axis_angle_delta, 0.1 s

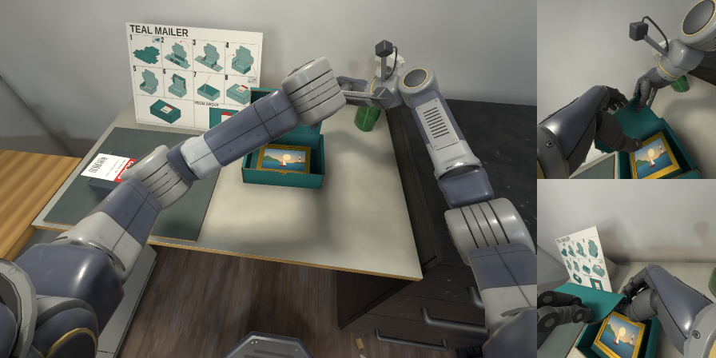R 684 -32 1073, -21 84 -50, 98 17 -12, 3, tips 15 32 124, 21 49 124, 5 50 124, -12 52 120, -27 50 109. L 591 -29 1132, 38 -2 -93, -93 2 -38, 75, tips 15 -1 124, 21 -91 125, 4 -91 125, -12 -93 122, -27 -94 107. Base. Head 8 52. Camera 107 10 1475, 61 9 -79, 14 -99 0

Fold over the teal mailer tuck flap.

right position: 0.2 -0.1 -0.4; rotation: -0.43 0.48 -0.76 0.6; gripper: 0.0; thumb: 0.2 3.1 -1.4; index: 0.0 -0.3 -0.1; middle: 0.0 -0.9 -0.5; ring: 0.0 -0.2 -0.1; little: 0.1 -0.2 -0.1
left position: 0.3 0.1 -1.5; rotation: 0.06 -0.99 0.08 6.0; gripper: 7.1; thumb: 0.0 0.0 0.0; index: 0.0 0.4 0.1; middle: 0.0 0.2 0.0; ring: 0.0 0.0 0.0; little: 0.0 -0.1 0.0
base: 0.0 0.0 0.0
head: -0.1 0.0
